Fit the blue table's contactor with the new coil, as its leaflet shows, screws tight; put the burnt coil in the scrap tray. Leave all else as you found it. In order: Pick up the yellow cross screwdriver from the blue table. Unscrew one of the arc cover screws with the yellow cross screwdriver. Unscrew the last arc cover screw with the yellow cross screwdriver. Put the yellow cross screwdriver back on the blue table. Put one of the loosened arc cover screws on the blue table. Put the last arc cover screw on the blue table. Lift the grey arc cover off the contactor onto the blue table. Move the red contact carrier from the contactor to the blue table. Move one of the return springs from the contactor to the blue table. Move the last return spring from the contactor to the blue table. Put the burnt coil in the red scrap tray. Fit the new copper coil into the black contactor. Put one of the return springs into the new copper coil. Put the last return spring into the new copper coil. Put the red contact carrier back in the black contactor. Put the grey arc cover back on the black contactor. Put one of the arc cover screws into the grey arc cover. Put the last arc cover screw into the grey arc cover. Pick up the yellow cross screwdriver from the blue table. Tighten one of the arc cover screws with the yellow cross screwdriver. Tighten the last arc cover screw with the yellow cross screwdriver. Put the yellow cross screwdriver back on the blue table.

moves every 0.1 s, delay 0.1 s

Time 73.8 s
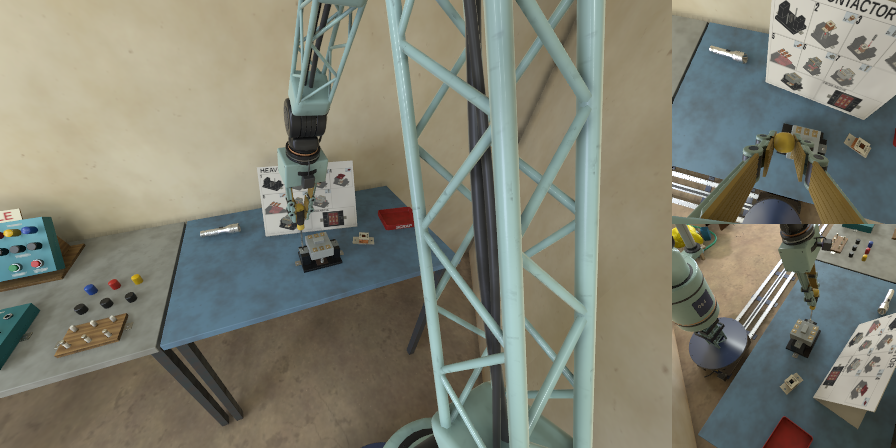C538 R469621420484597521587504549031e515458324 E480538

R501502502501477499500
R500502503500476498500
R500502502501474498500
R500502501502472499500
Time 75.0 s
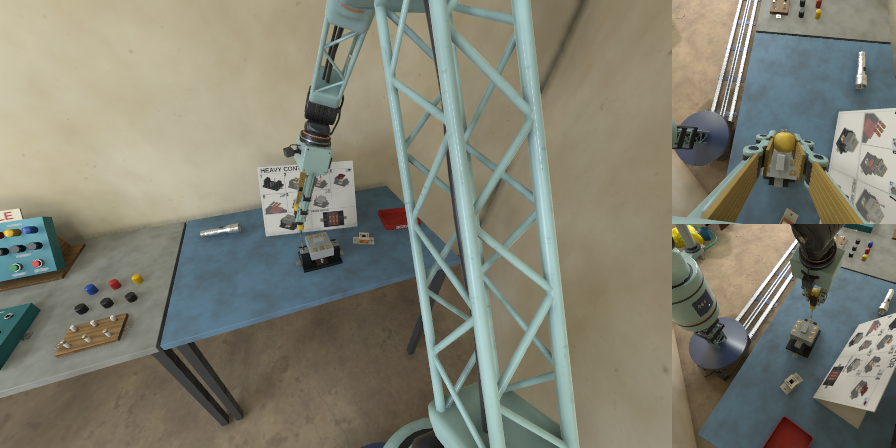C538 R468621422478596484454504589031e514471347 E480538

R496502500502450501500
R497502499502452501500
R498502499502458501500
R499502499502466501500
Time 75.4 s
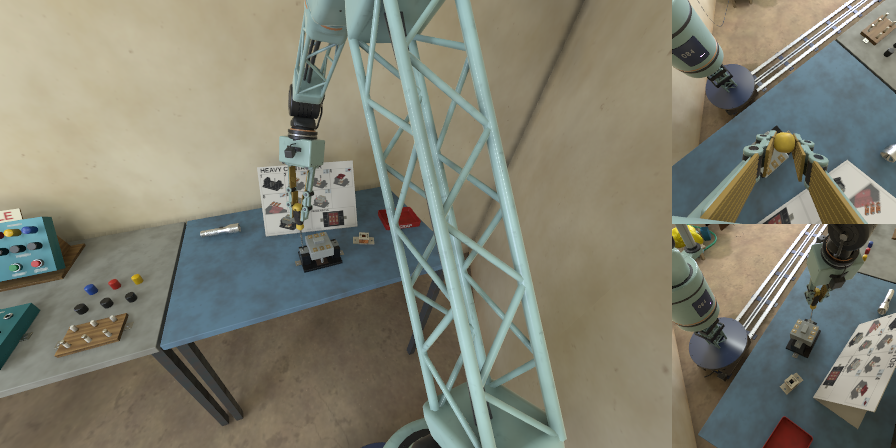C538 R467621422494596473406504534031e506477352 E480538

R501502499501476502500
R501502500501485501500
hold
R500502501500499500500
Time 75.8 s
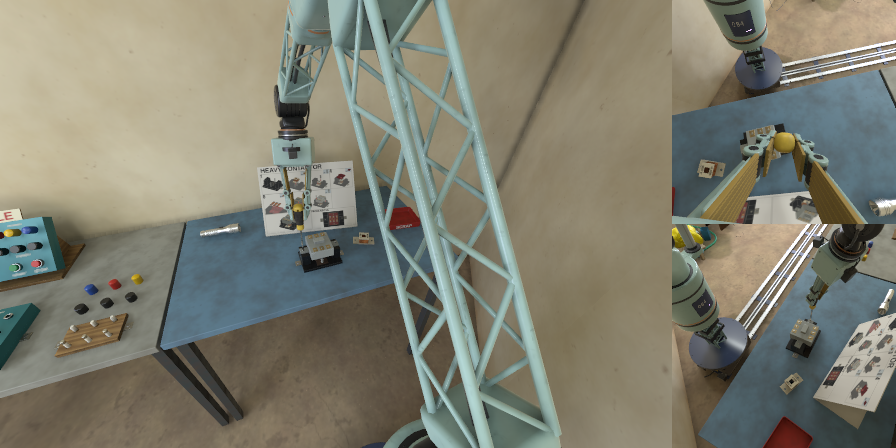C538 R467621422502596474400502502031e504477352 E480538

hold
hold
R501499499501507500500
R502497498501515500500
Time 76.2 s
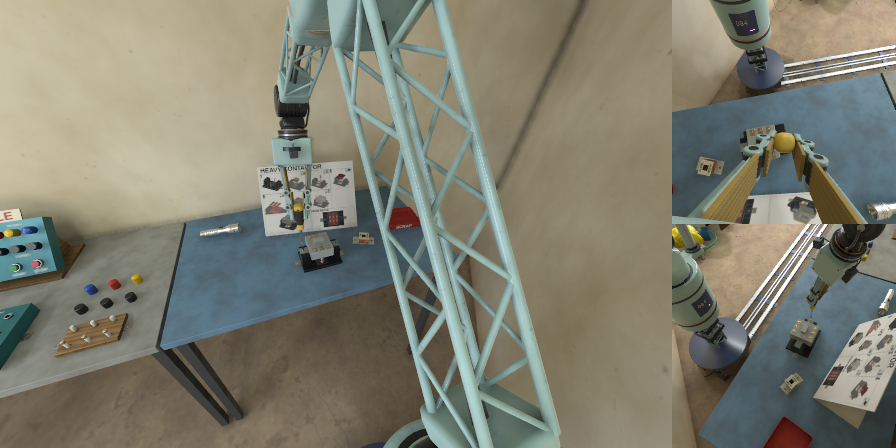C538 R468621422501596473400502503031e504477352 E480538

R503495498500525500500
R503495498499534500500
R502497498500543500500
R502499498500550500500
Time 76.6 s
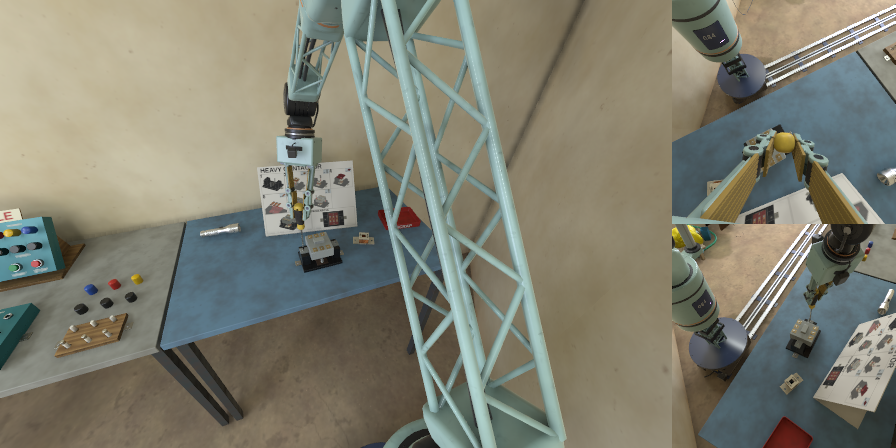C538 R469620421491596475411503545031e511473348 E480538

R500499498500551501500
R500499498500548501500
R500498498501546500500
R499498498501544500500
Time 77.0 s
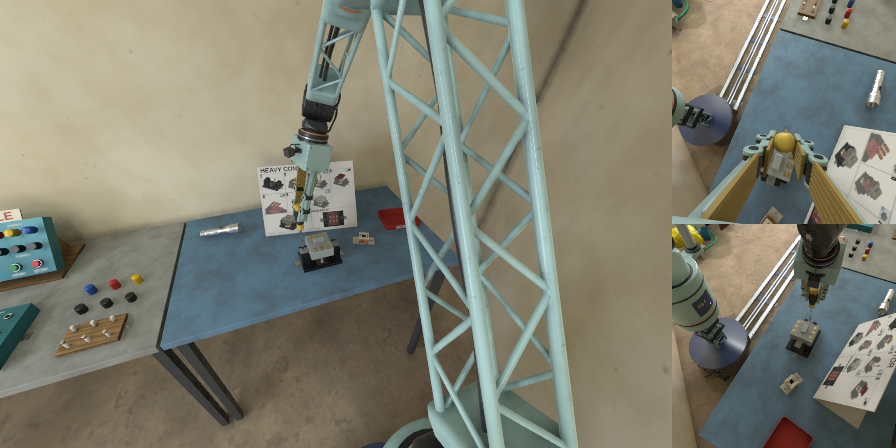C538 R469620420476596488467503594031e517466339 E480538

R499498498500541500500
R499499499500538499500
R499500499500535499500
R498499500500532499500
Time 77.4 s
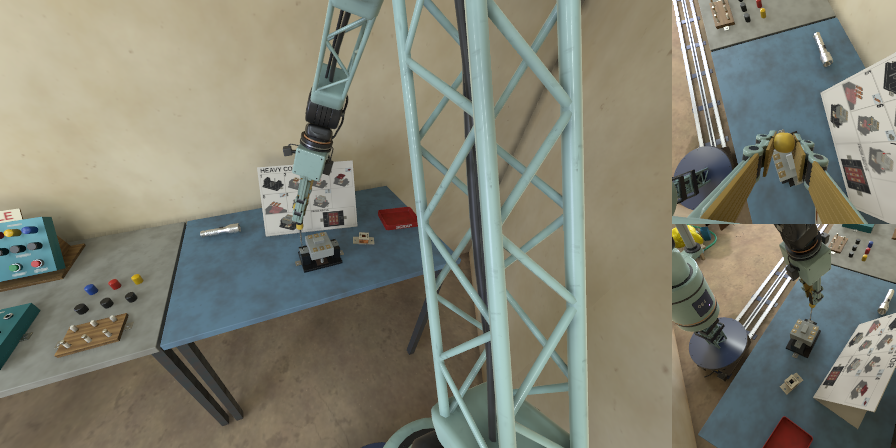C538 R468620420474596507534503594031e518460330 E480538

R499499500500530500500
R499500500500529500500
R499499500501527500500
R500500499500525499500
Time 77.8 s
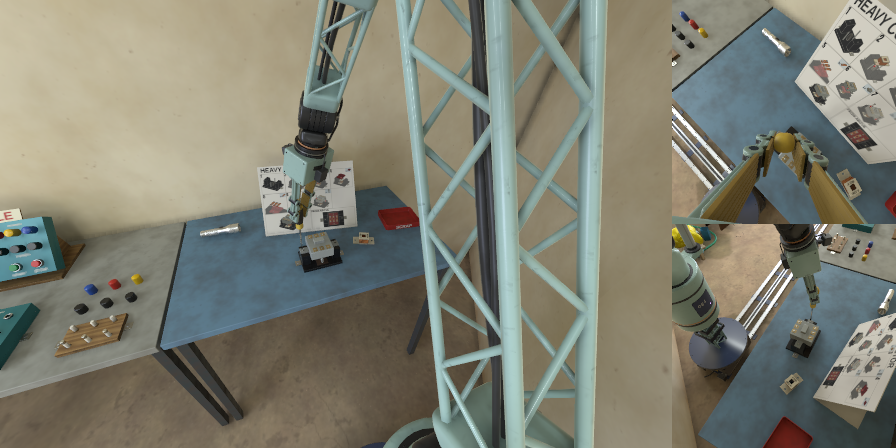C538 R468620420478596516568503573031e516458325 E480538

R499500499500524499500
R499500500500523499500
R499499500500523500500
R499499500500523500500
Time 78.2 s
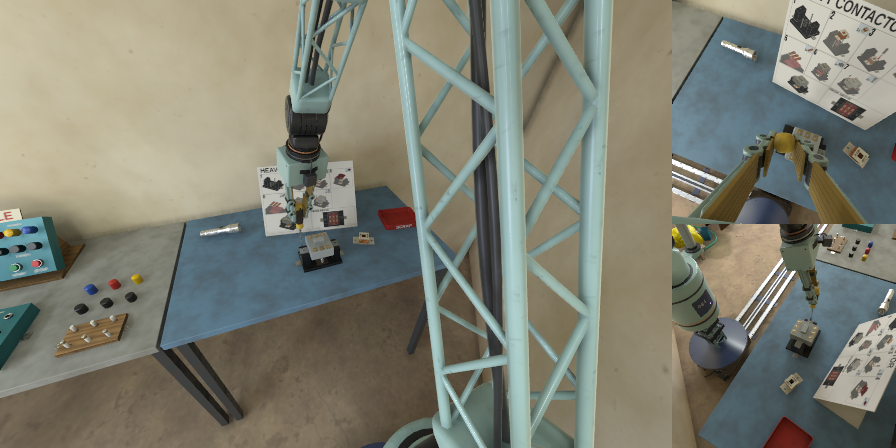C538 R468620420486596523590502544031e513457322 E480538

R499500500500523500500
R499500500500523499500
R499500500500523499500
R499500501500524500500
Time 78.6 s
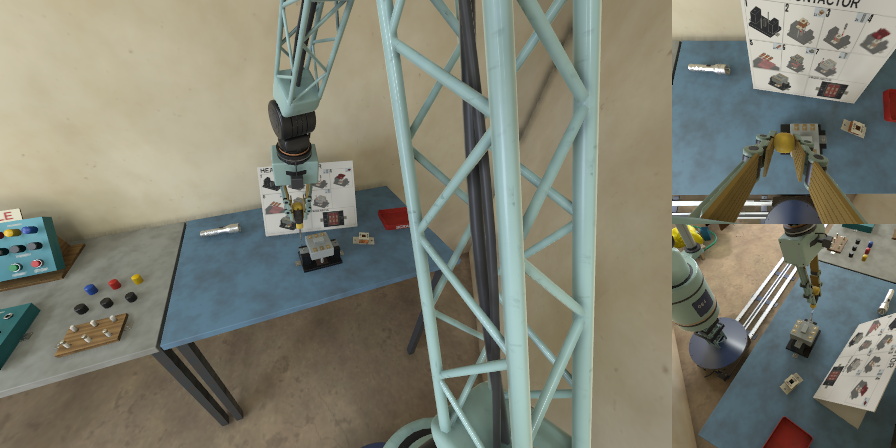C538 R467620420495596526600503510031e510458321 E480538

R499500501500525500500
R499500501500526500500
R498500501500528499500
R499500501500530499500
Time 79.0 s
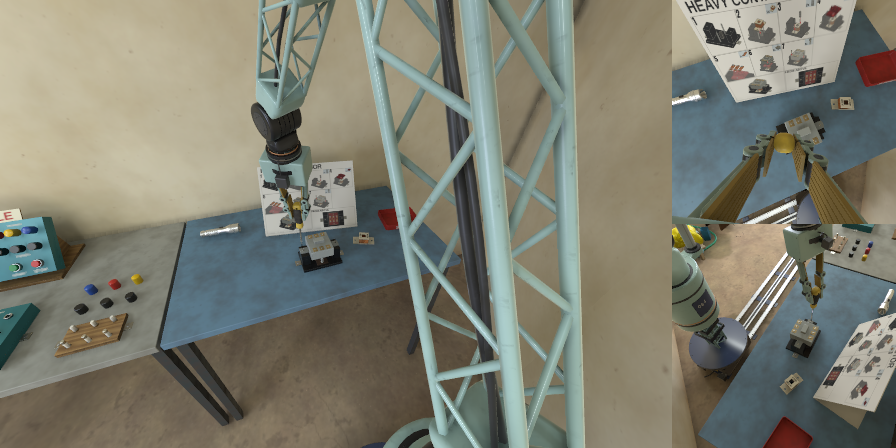C538 R467620420505596526596503471031e505459323 E480538

R499500501500532499500
R499500502501535500500
R499501502500538500500
R500500502500540500500
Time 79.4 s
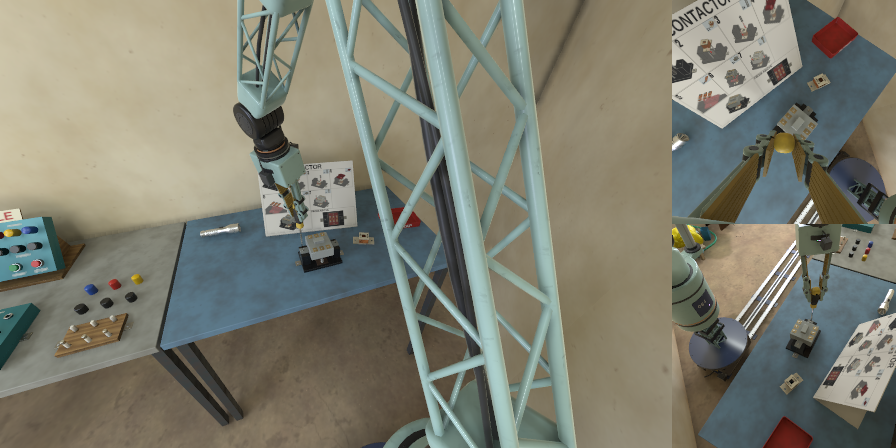C538 R466620421517596520568503427031e499464328 E480538

R500501502500541499500
R501500501500540499500
R500501500500537500500
R500502499500528500500
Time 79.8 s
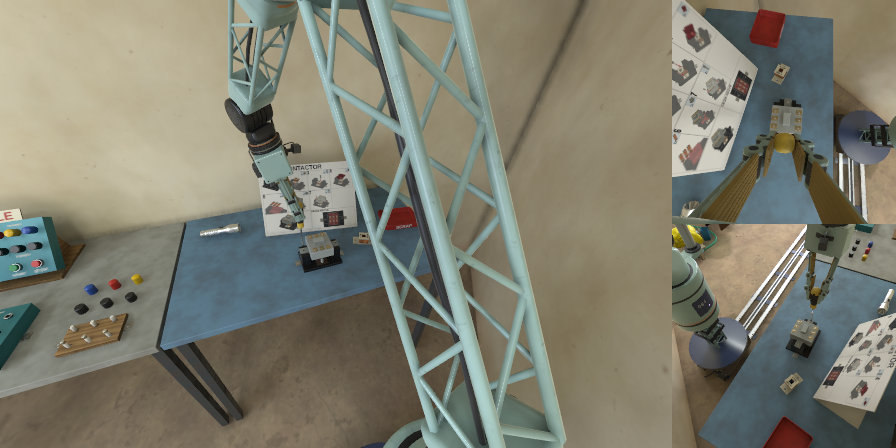C538 R467620421526596506513503401031e494469336 E480538

R500503499499518500500
R500503499500509500500
R501504499500501500500
R501503498500493500500
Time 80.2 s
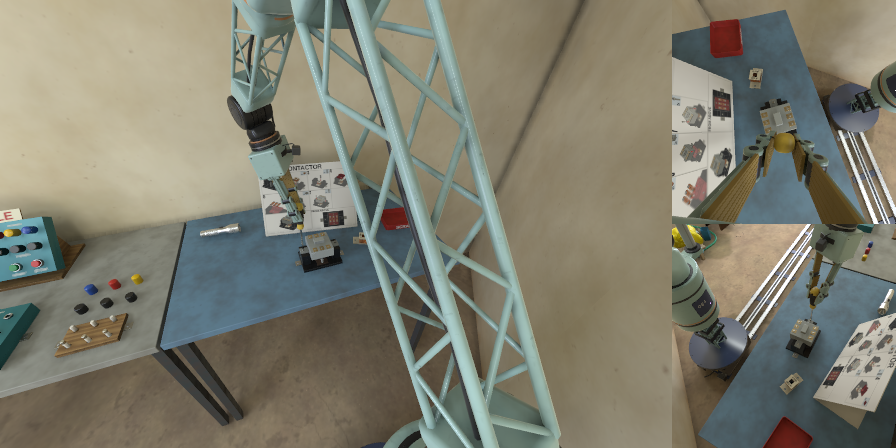C538 R466621421527596499489502401031e493472339 E480538

R501503498500486500500
R501502497501476500500
R501502497501466500500
R502502498499460500500
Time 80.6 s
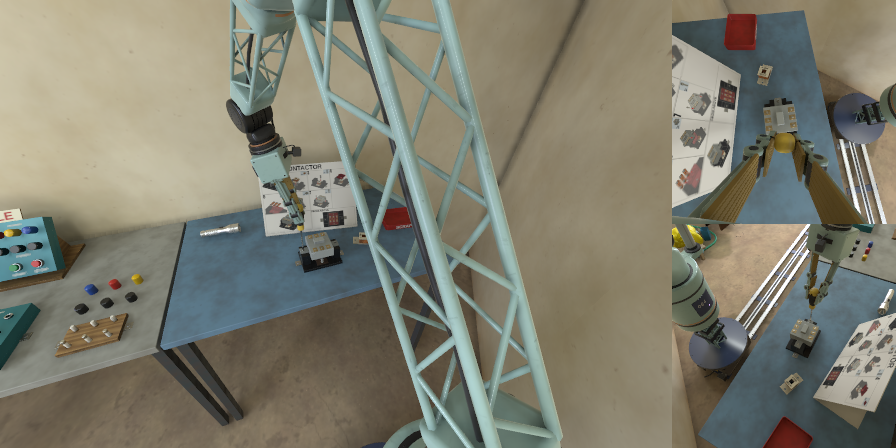C538 R467621420525596508518504402031e495467332 E480538

R502502500498458499500
R502502500498459499500
R502502500499462499500
R502502501499464499500
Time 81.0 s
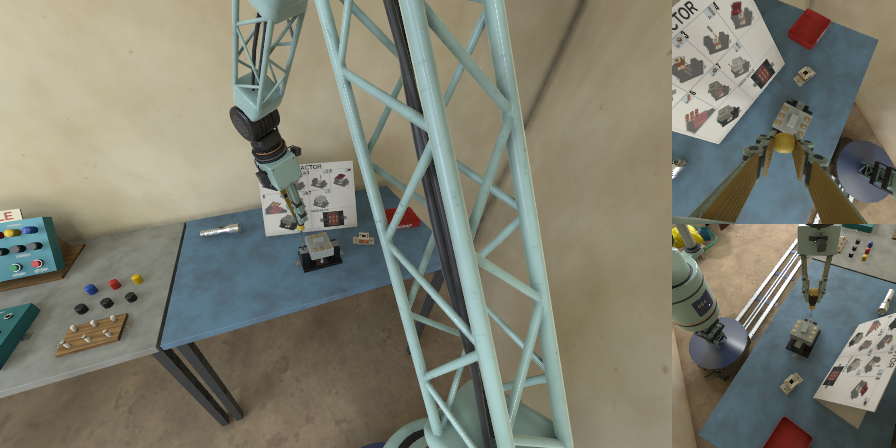C538 R467621420515596523573504432031e501461325 E480538

R501502502498467498500
R501502502499470498500
R501502500500472498500
R501502500500474498500
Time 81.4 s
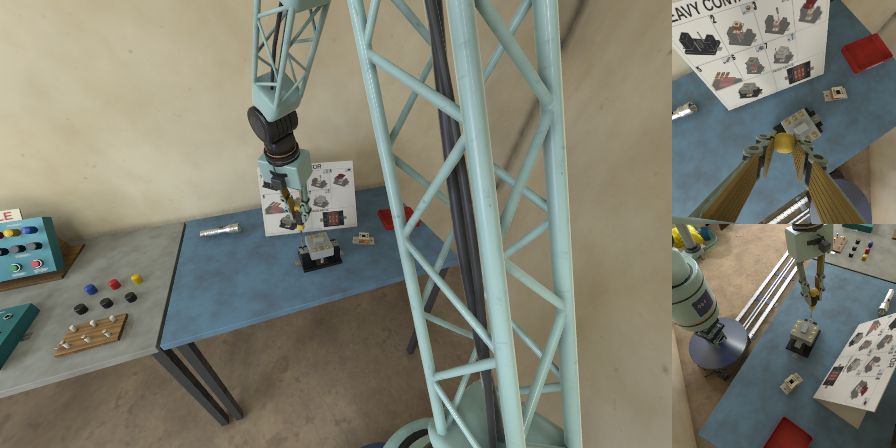C538 R468621420502596527598504480031e507459322 E480538

R501502501500475498500
R501502501500476499500
R501502501500477499500
R500502502500478498500
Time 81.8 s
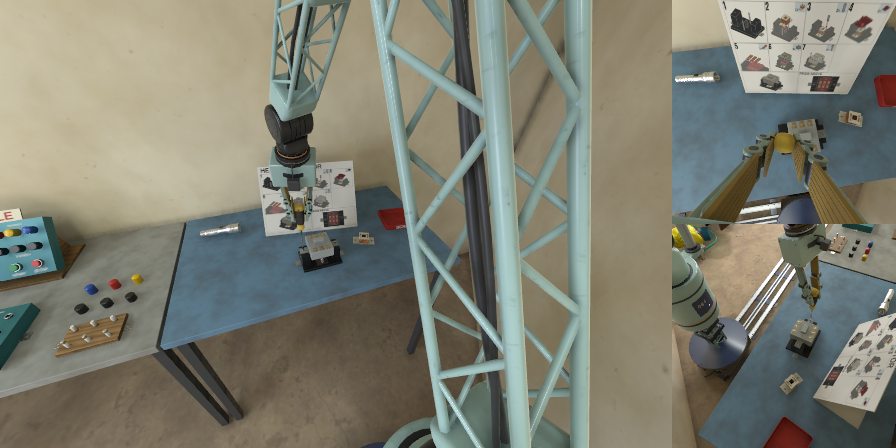C538 R468621420493596526599504514031e512457322 E480538

R500502501500479498500
R501502501501479499500
R501502501501478499500
R501502502500478499500
